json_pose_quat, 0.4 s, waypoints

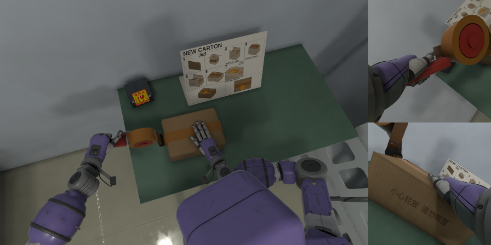R 474 30 44, 42 21 -88, 85 25 46, 31, tips 56 104 74, 27 144 96, 5 155 100, -17 147 95. L 463 415 192, 41 9 -91, -91 16 -39, 0, tips 64 -96 79, 22 -41 78, 5 -41 72, -12 -43 67. Base. Camera 234 121 987, 35 -2 -94, -5 -100 0
{"right": {"position": [0.474, 0.030, 0.044], "rotation": [0.109, 0.574, 0.782, 0.217], "gripper": 0.031, "thumb": [0.056, 0.104, 0.074], "index": [0.027, 0.144, 0.096], "middle": [0.005, 0.155, 0.100], "ring": [-0.017, 0.147, 0.095]}, "left": {"position": [0.463, 0.415, 0.192], "rotation": [0.187, -0.640, 0.738, -0.103], "gripper": 0.000, "thumb": [0.064, -0.096, 0.079], "index": [0.022, -0.041, 0.078], "middle": [0.005, -0.041, 0.072], "ring": [-0.012, -0.043, 0.067]}, "base": [0.000, 0.000, 0.000]}

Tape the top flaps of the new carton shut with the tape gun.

{"right": {"position": [0.472, 0.028, 0.032], "rotation": [0.103, 0.575, 0.785, 0.206], "gripper": 0.027, "thumb": [0.056, 0.104, 0.075], "index": [0.026, 0.141, 0.099], "middle": [0.004, 0.149, 0.106], "ring": [-0.019, 0.139, 0.103]}, "left": {"position": [0.470, 0.414, 0.186], "rotation": [0.188, -0.641, 0.737, -0.104], "thumb": [0.065, -0.095, 0.080], "index": [0.022, -0.042, 0.072], "middle": [0.005, -0.043, 0.065], "ring": [-0.012, -0.044, 0.062]}}
